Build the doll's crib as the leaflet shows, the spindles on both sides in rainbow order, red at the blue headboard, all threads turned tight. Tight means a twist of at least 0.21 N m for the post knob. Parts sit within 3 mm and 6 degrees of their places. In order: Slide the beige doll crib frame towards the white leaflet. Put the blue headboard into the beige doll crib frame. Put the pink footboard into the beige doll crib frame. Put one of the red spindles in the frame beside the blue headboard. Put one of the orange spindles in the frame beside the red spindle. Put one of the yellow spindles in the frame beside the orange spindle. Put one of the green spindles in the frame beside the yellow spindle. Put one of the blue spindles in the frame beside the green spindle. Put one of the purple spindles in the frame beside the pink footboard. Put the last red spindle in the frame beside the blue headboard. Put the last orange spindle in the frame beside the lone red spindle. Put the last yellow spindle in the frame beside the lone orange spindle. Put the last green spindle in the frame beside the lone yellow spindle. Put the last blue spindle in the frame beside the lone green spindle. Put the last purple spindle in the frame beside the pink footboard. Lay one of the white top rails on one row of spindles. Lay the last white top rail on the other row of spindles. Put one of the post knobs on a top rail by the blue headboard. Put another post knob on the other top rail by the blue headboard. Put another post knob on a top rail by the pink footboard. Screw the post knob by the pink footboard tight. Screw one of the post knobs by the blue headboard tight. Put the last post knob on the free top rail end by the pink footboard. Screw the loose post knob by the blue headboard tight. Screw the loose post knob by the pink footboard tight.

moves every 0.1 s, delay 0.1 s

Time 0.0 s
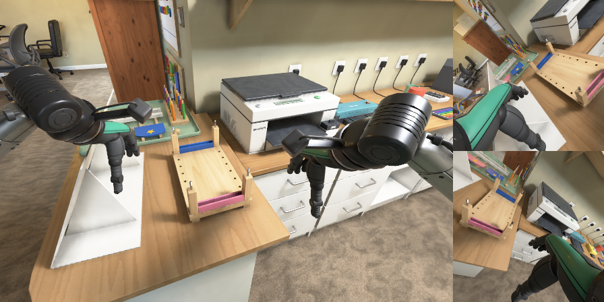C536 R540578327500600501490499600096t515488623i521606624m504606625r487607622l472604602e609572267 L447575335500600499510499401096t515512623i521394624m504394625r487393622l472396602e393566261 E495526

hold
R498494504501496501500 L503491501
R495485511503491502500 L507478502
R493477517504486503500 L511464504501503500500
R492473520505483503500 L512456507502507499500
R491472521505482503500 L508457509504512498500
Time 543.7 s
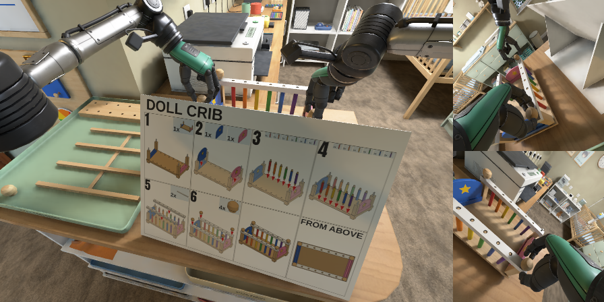C546 R549575353501600500502500600033t515522624i523570625m506571625r490541562l479539557e604519263 L481576372501600500402501522020t515472624i524436625m506437625r490457556l478458551e428534305 E511534

Rr500500502l500500502
hold
R499499500500500500500r500500502
hold
Rr500499501
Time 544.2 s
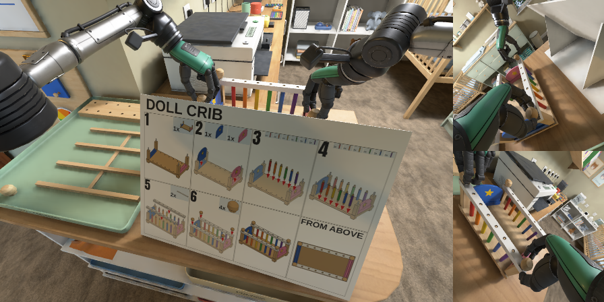C546 R549575353500600501489500599033t515522624i523570625m506571625r490541565l478539559e605520262 L481576372501600500402501522020t515472624i524436625m506437625r490457556l478458551e428534304 E511534

Rt500505500i500495500m500495500
R500500500499501500500t500510500i500490500m500490500
Rt501504499i500498499m500498499
R500500499500502500500t502514496i499495498m500494497r500501498l501500498
Rt503527490i498489496m500487494r500500497
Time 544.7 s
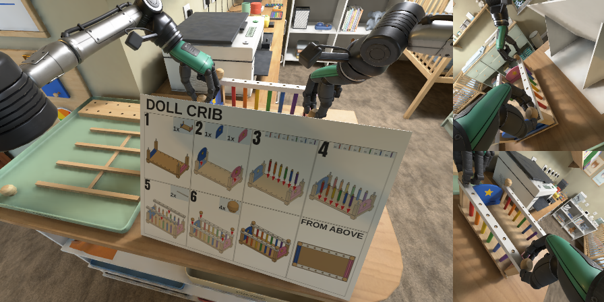C546 R549575353500600500490500600022t515529623i523565624m506567625r490540565l479539559e605520262 L481576372501600500402501522020t515472624i524436625m506437625r490457556l478458551e428534304 E511534

R500499500500502500500t504534485i498484494m499483492l501500497
R500499500t503525490i499488496m499486494r500500497
R500499500500501500500t502523492m499486495l501500498
Rr500500497l500500498
Ri498489497m500486495r499500497l500500498
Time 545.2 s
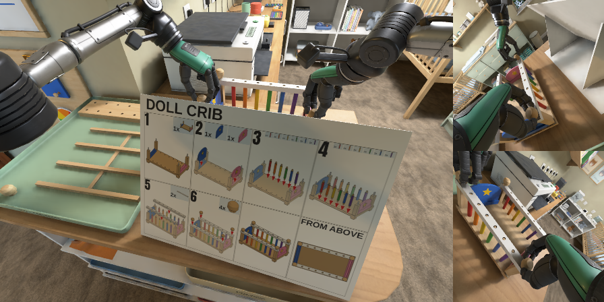C546 R549575353500600500492500600019t515531623i524562624m505566625r491540560l479539555e605519263 L481576372501600500402501522020t515472624i524436625m506437625r490457556l478458551e428534304 E511534

Rt503527489i498488496m500484494l500500498
Rt504531486i498486495m500482492r500501497l500501498
Rt504534484i497484494m500480491
R500500500500504500500t503531486i497487495m500482492r500501498l500501498 Lt501484495
R500500500500521500500t502523491i498491497m500486495r500501498
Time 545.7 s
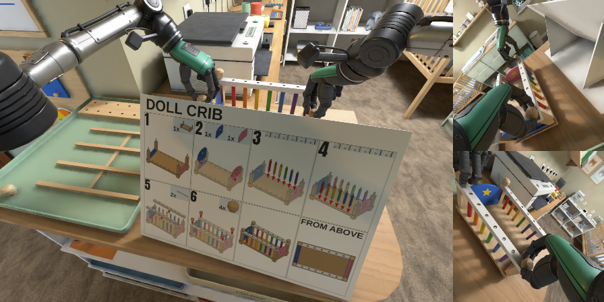C546 R549575353500600500494500600018t515531623i523562624m506566625r490541557l479540552e605519263 L481576372501600500402501522020t515472624i524436625m506437625r490457556l478458551e428534305 E511534

R500500500499540499500t503525490i498490496m499485494l500501499e479487515
R500500501499551499500t503523492i498491497m500486495r499502499
R500500501500551499500t504524491i498490497m500485494l500501500
R501500500500534499500t505522491i499491497e474495517
R501500499500515499500t506525490i499491497m499484494 Lt501483495i499510497m500508497
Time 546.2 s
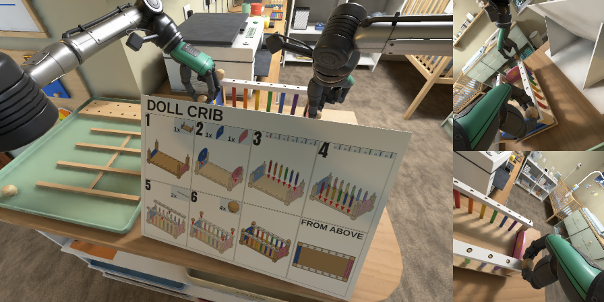C546 R549576354500600500560500580018t512531623i524560624m507567625r490543556l478542551e592515272 L481576372501600500402501522020t515471624i524436625m506436625r490457556l478458551e428534304 E511534

Rt507528488i498490496m498482492
Rt508532485i497488495m498480491
hold
Rt509532485 L499499500
Rt508529488i498489496m499481492
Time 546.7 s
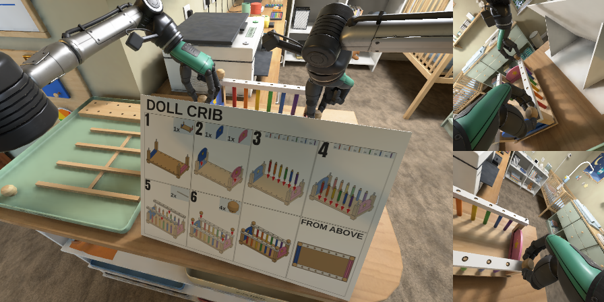C546 R549576354501600500562500578017t512531623i523560624m506567625r490543556l478542551e591515272 L481576372501600500402501522020t515471624i525436625m506436625r490457556l478458551e428534305 E511534

Rt504514496i499495498m500491497
R501499499500499500500t499500500i500501500m501500500 Lt501485496
R501500499500498501500t500499500m500501500
R501500499t500499500i500502500m500502500
R501500499500498500500t500499499i500502500m500502500
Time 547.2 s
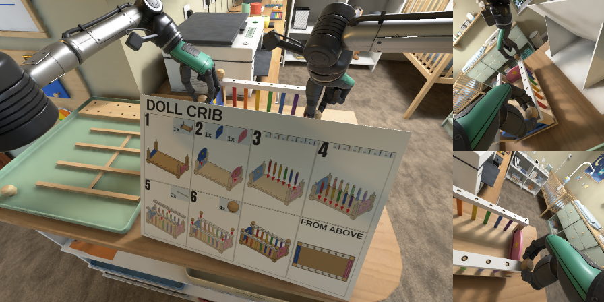C546 R549576354500600500561500579023t512528624i524563624m506569625r490543556l478542551e592515272 L481576372501600500402501522020t515471624i524436625m506436625r490457556l478458551e428534305 E511534

R500500499500497500500t500498499i500503500m500504500 Lt501486495i498509497m500507497
R500500500500483500500t499497499i500503500m500502500
R500500500499464501500m499500500
R501499499500450501500t500498500m500499500r500499501l500500501e532509478 Lt501484495m500508497
R501499499500446501500t501499501i500501500r500499502 Lt502481494i498511497m500509497
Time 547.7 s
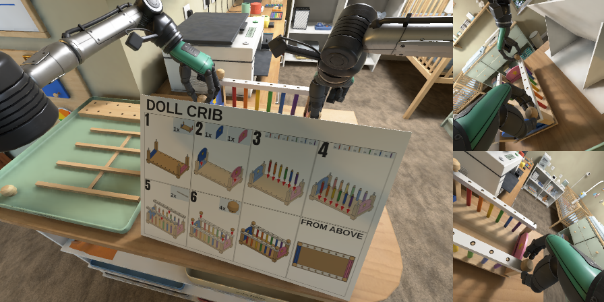C546 R549576354500600499524501597029t512525623i524566624m506571625r490543556l478542551e600517266 L480576372501600500402501522020t515471624i524436625m506436625r490457556l478458551e428534305 E511534

R500498499501460501500l500500501 Lt502480494
R500498500501480501500t502499501i500502501r500498503l501497503
Rt502499501i500503501r500499506l501498503
Lt502482495i498510497
Ri500502500r500500504l501498503 Lt501484495m500508497
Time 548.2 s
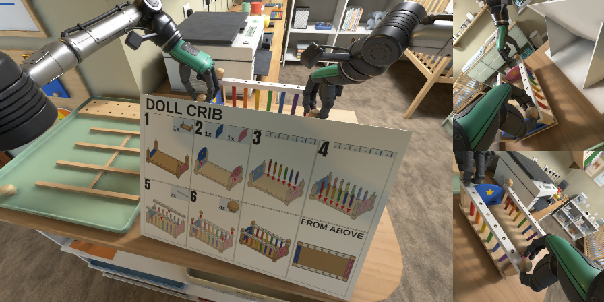C546 R549575353500600500488500599032t514523624i524569625m506571625r490541562l478540555e605520262 L480576372501600500402501522020t515471624i524436625m506436625r490457556l478458551e428534304 E511534

Rt501504500i500497500m500496500r500500504l501499505 Lt501485495i498509497m500507497
R499499500500501500500t501509500i500491500m500490500 Lt501485496
R499500500500502500500t501506499i500498500m500497499r500500501l500501502 Li498508498
Rt502518495i499495498m500494497r500500498l500501499
R500500500500502500500t504531488i498489496m500489494r500500497l501500497
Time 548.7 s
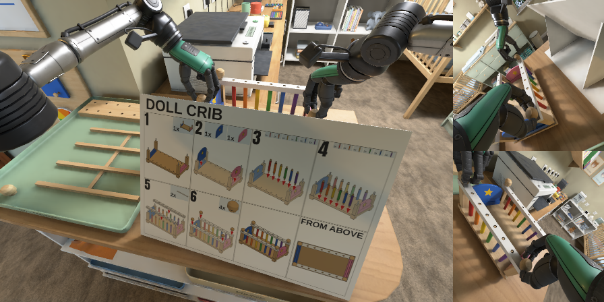C546 R549575353500600500490500600023t514528624i523565625m506565625r490540565l479539559e605520263 L480576372501600500402501522020t515472624i523436625m506436625r490457556l478458551e428534305 E511534

Rt505537483i498485494m499485492r500500497l501500497
Rt505535484r500500497
R499498501501501500500t506536483i498483494m499482492r500500497l501500498
Rr500500497l501501498
Rr500500497l500500498 Lt502485496m501506498
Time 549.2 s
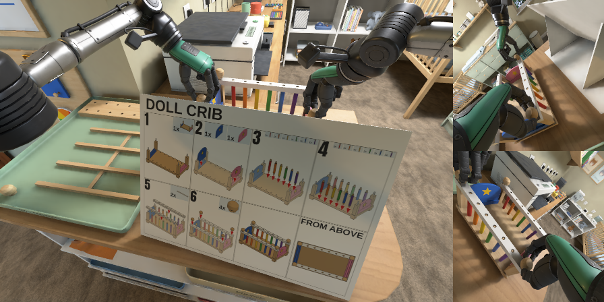C546 R549575353500600500492500600019t513530623i524563624m505565624r490540560l479540554e605520263 L480576372500600500402500522020t515472624i523436625m506437625r490457556l478458551e428534305 E511534

R500499500500500500500r500501497l500500498
hold
Rt506534485m501483493r500501498l500501498
Lt501486496i499507498m500505498
hold
R499499500500504500500t506532486i497485495m499483493r500501499l500501499
R499499500500517500500i497486495m499484493e491491506
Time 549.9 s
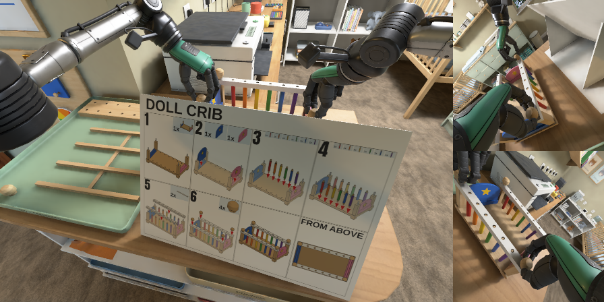C546 R549575353500600500494500600019t513530623i525563624m506565624r490542557l478541551e605520263 L480576372500600500402501522021t515472624i524436625m507436625r490457556l478458551e428534304 E511534

R499499501500529500500t506531487l500501499
R499499501500535499500r499501499
R500499501500536499500i497488495
R500499501500537499500t511530488e472492519
R500499501500533499500
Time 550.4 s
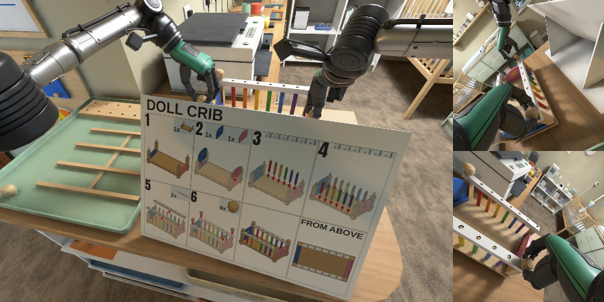C546 R549576354500600500542500591018t508531623i524561624m506566625r490543556l478542551e595516269 L481576372501600500402501522021t515472624i524436625m507436625r490457556l478458551e428534305 E511534

R500499500500520499500t514530488i497489496
Rt515531487
hold
Rt517531487
Rt515528490i498490497m500484494
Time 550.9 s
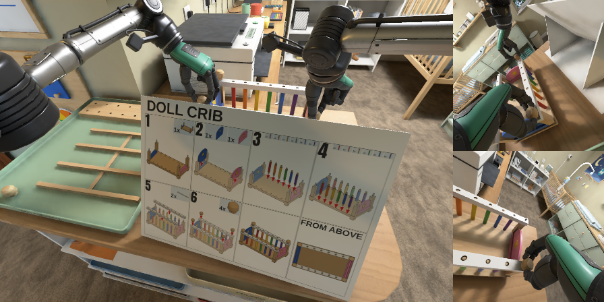C545 R549576354500600500562499579018t507531623i524561624m506566625r489543556l478542551e591515272 L480577373501600500402501522021t515472624i524436625m507436625r490457556l478458551e428534305 E511534

Rt508513497i499496499m500492498
R500499500500500501500t499500500i500500499m499500500
Rt499499500i500501500m500501500
R500500499500499500500t500499500i500502500m500502500
Rt501499499i500502500m500502499
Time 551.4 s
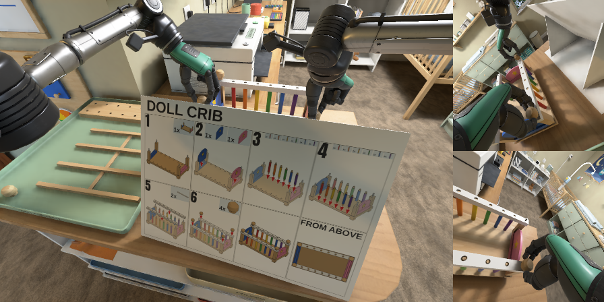C545 R549576354500600500561500579023t507528623i524563624m506569625r489543556l478542551e592515272 L480577373501600500402501522021t515472624i524436625m507436625r490457556l478458551e428534305 E511534

R500499499500498500500t501497499i500504500m500503499
R500499499499484500500t504494500i500507501m500504500r500498504l500499504
R501499499499464501500t505495501i499507501m501502500r500499504l500499503
R502500498500450501500t505498502i500503501m501500501r500498507l501498505e533508477
R502500498501447501500t504500501l501500503
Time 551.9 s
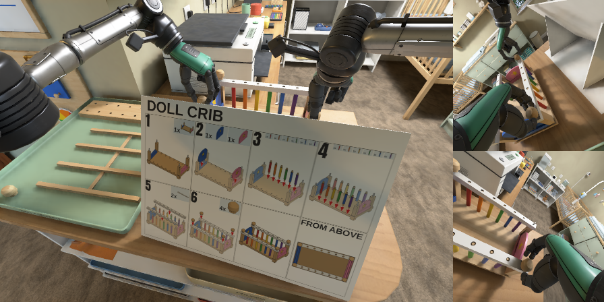C545 R549576354500600499524501597034t512522624i524571625m506572625r490541561l478540554e600517266 L480577373501600500402501522021t515472624i524436625m507436625r490457556l478458551e428534305 E511534

R500499499501460501500r500500503l500500503
R500499500501480501500r500500502l500500502
Ri500501500r500500502
Rl501500501
Rr500500501l501500501
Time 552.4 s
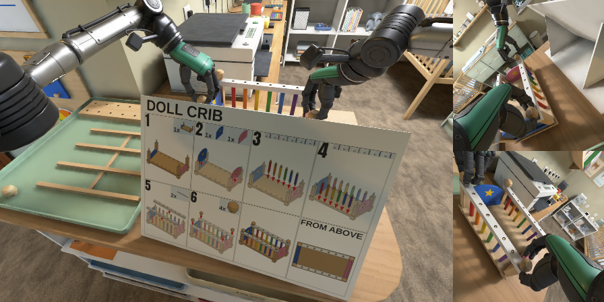C545 R549576354500600500488500599034t514523624i524571625m507571626r490540565l479540558e605520263 L480576373501600500402501522021t515472624i524436625m507436625r490457556l478458551e428534305 E511534

Rt501503500i500496500m500495499l501499502
R500500499500501500500t501509500i500491500m500490499
R500500499500502500500t501505499i499498500m500497499
Rt501518495i498493498m499493497r500500498l500501498
R500500500500502500500t503531488i498487495m499486493r500500497l500500497
Rt504536484i498483494m499482492l501500497
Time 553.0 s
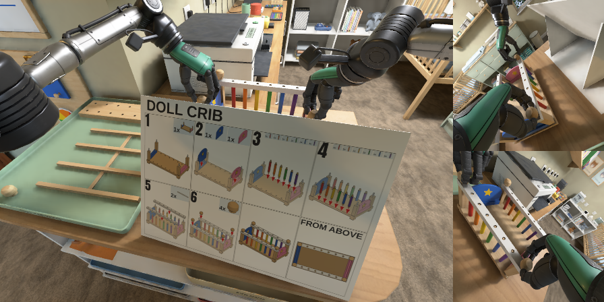C545 R549576354500600500491500600020t515530623i523563624m506566624r490540564l479539557e605520263 L480576373501600500402501522021t515472624i524436625m507436625r490457556l478458551e428534305 E511534

R500499501500502500500i498485494m499482492r500500497l501501498
Rt504535484i498484494m499480492r500500497l501501498
Rt503527489i498488496m500484494l500500498
Rt504530488i498488496m501483493r500500497l500500498
Rt505533485i497487496m500481492l500500498
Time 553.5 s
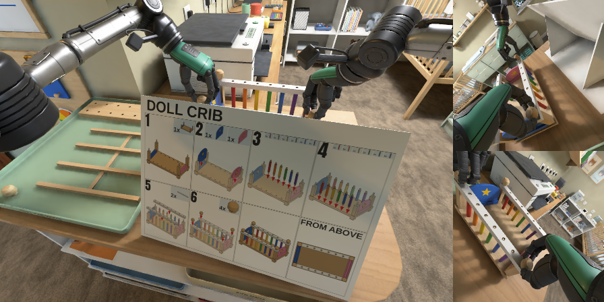C545 R549576354500600500492500600019t514530624i524562624m506566625r490540560l479540554e605520263 L480576372501600500402501522021t515472624i524436625m507436625r490457556l478458551e428534305 E511534

Rr500501497l500501498
Rt504529488i498489496m499483493l500501498
Rt505532486i498487495m500482492r500501498 Lt501485496i499508497m499506498
R500500500500515499500r500501499l500501499
R500500500499535499500e482488513
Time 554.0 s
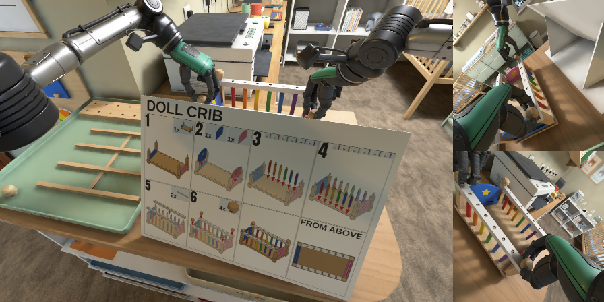C545 R549576354500600500505500600018t512530623i524561624m506566625r490541557l478541551e604520263 L480576373500600500402501522020t515471624i524436625m506436625r490457556l478458551e428534305 E511534

R499500500499550499500t506531487i498488496r500501499 Lt501484495i498509497m500507497
R500499501500554499500e464487524 Li498510497
R501499500500540499500t513530488i498491497r500501499 Lm500508497
R502500499500520499500t513528488i498494497 Lt502483495
Rt511527489i498495498 Li498511497
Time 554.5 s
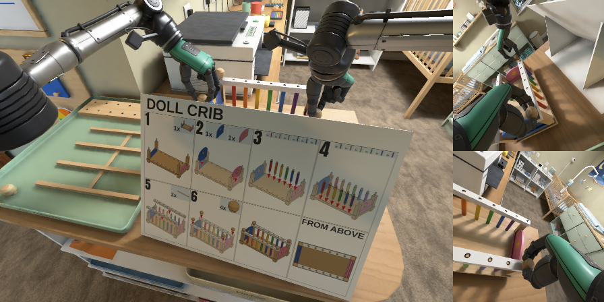C546 R548575354500600500561500579013t518535623i524557623m506568626r490543556l478542551e592514271 L481576372501600500402501522020t515470624i524435625m506436625r490457556l478458551e428534304 E511534

Rt502524490i498493498m499476490
R502499497t494515494i499494498m500484494
Rt495508497m500494498
Rt496505499i499491498m500497500 Lt502484495i498510497
Rt496501501i499493499m500499501
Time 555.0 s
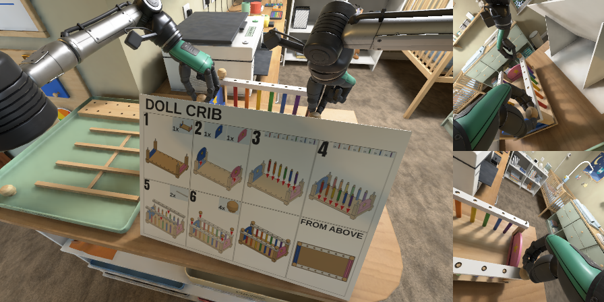C546 R549575354501600500563499578000t521550618i523558624m506552621r490543556l478542551e591514272 L480576372501600500402501522020t515471624i524436625m506436625r490457556l478458551e428534304 E511534

Rt496498502i500494499m500501501 Lt502485496i499509498m500507498
Rt495495503i500496499m500502502
Rt495492503i500498499m500505502
Rt494483505i500502501m500508503r500498508l501498506 Lt502486496i498508497m500506498
Rt494481505m500506502 Lt502488496i498507497m500505498
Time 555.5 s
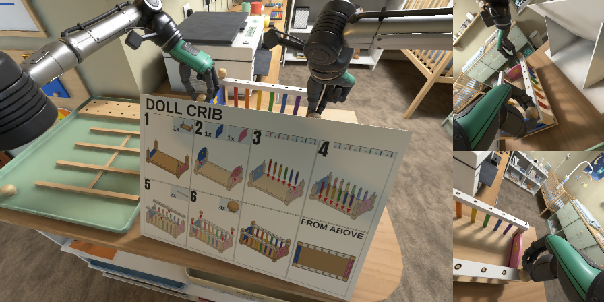C546 R549575354501600500563499578000t519547620i523559625m506557624r490542558l478541553e591514272 L480576372501600500402501522020t515472624i524436625m506436625r490457556l478458551e428534304 E511534

R498500498t493479505 Lt502489497i498506498
R498500497t493479504l500500502 Lt502487497i499507498
R498500497t494480504r500500502l500500502 Lt502483495i499509497m500507497
Rt495482503 Lt502482495i498510497
R500499499500500500500t496484502r500500502 Li498510497
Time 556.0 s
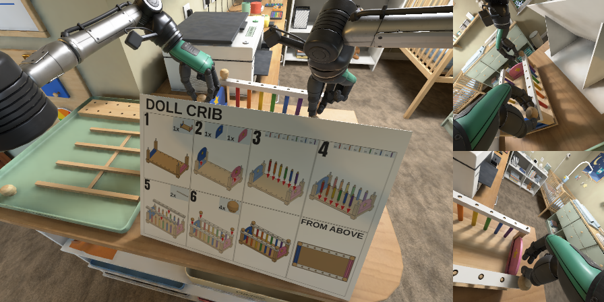C546 R549574354501600500563499578012t514533624i523560626m506560625r490541565l479540559e591514272 L480576372500600500402501522020t515471624i524436625m506436625r490457556l478458551e428534304 E511534

Rl500499501
R499500499
Rt497491501
Rt498494501
Rt498496501
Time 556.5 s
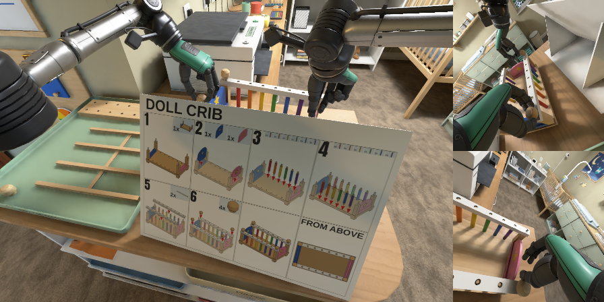C546 R550574355501600501564499577020t514526626i523560626m506560625r490540566l478539560e591514272 L480576372500600500402501522020t515471624i524436625m506436625r490457556l478458551e428534304 E511534

Rt498498500
R498500498500497500500t499495499i500504499m500504500 Lt502484495i498509497
R498500497500491500500t500490499i500510500m500510500
R498500495500485501500t500486499i500512500m500512500
R498500494500482501500t500485499
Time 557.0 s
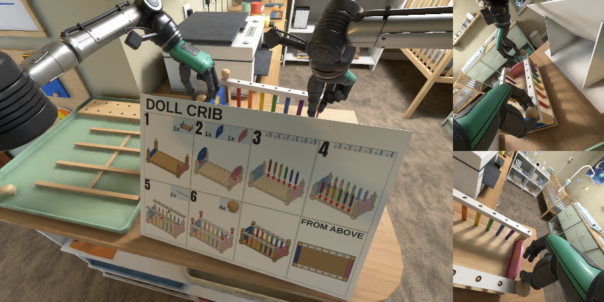C546 R549574354501600501555499583030t516525624i523569626m506569625r490540566l478539560e593514270 L480576372501600500402501522020t515472624i523436625m506436625r490457556l478458551e428534304 E511534

R498500493499481501500t498485499 Lt503482495
R498499493499481500500t497487500
R498499493500481501500t495489500
R499500493500481501500t494489501e514502489
R499500493500481501500t493490501e513501489
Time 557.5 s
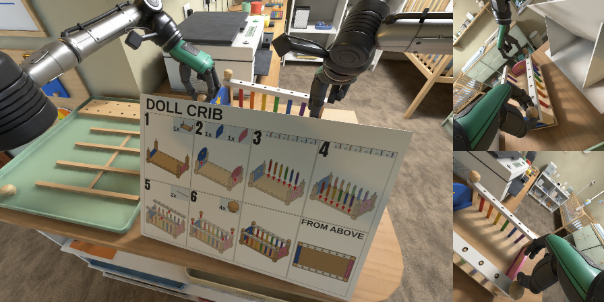C546 R548574352500600501524499597037t520521623i523573626m506573625r490541566l478539560e600516265 L481576372501600500402501522020t515471624i523435625m506436625r490457556l478458551e428534304 E511534

R500501493499481500500t491489501
R500501492499481500500t490487501
R500501492499481500500t489485501
R498499494500483501500t495488501
R498499497500490501500t499496501
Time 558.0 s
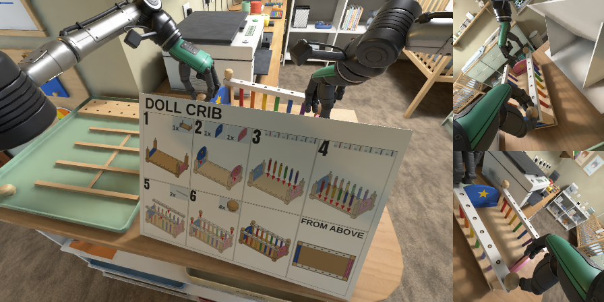C546 R548574349500600499497501600048t509510624i523573626m506573625r490541566l478539560e605517261 L480575372500600500402500522020t515471624i523436625m506436625r490457556l478458551e428534304 E511534

Rt505508501
R500500499500499500500t506511500
Rt505510499 Lt502484495i499510497
Rt504506499
Rt504504499
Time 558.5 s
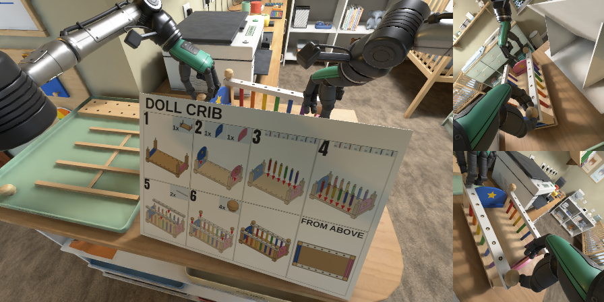C546 R548574349500600499493501600037t513521624i523573626m506573625r490541566l478539560e606518261 L480576372500600500402500522020t515471624i524436625m506436625r490457556l478458551e428534304 E511534

hold
Rt504501500
R500499500
R500497501
R500494502t503499501
R500489501
R500485499
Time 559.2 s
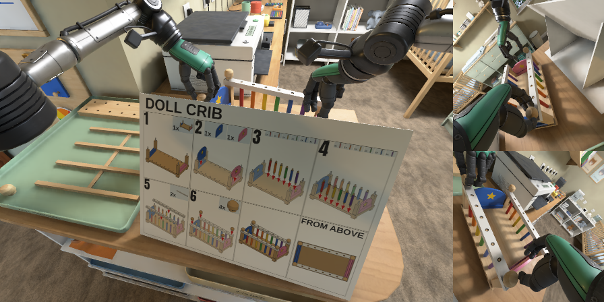C546 R548571349500600499493501600037t517522625i523573626m506573625r490541566l478539560e606517261 L480576372501600500402501522020t515471624i524436625m506436625r490457556l478458551e428534304 E511534

R498483494500502500500t499499500e501491497
R495486488500503500500t498499500e501491495
R492494480500506500500e503491493
R491501477500507500500
R492503481500505500500
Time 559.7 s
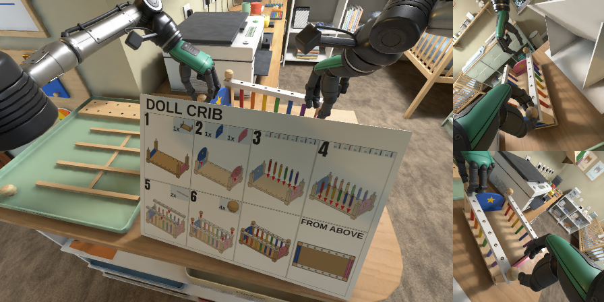C545 R545568342500600500501500600037t515521625i523573626m506573625r490541566l478539560e607515258 L480576373501600500402501522020t515471624i524436625m506436625r490457556l478458551e428534305 E511534

R495503487500503500500
R497501494
hold
hold
hold
hold
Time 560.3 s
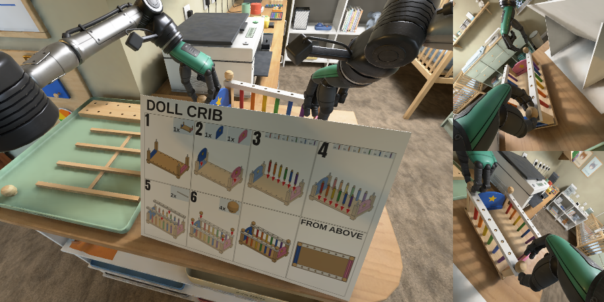C546 R544569340500600500503500600037t515521625i523573626m506573625r490541566l478539560e607514258 L480576372500600500402501522020t515471624i524436625m506436625r490457556l478458551e428534305 E511534

hold
hold
R499499499
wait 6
R500501500500504500500t500501500i500499500m500499500
R501501500500508500500
R501502500500511500500
R501503500500512499500
R500506500
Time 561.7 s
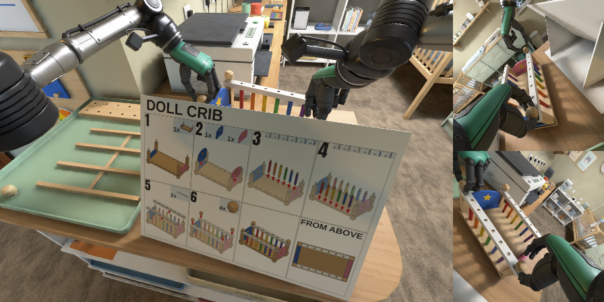C546 R544569340499600500514500599036t516522625i523572626m506572625r490541566l478539560e605514260 L480576372500600500402501522020t515471624i524436625m506436625r490457556l478458551e428534305 E511534

R500509500500503500500
R500510500
R500510499e499501501
R499509499
R499507500
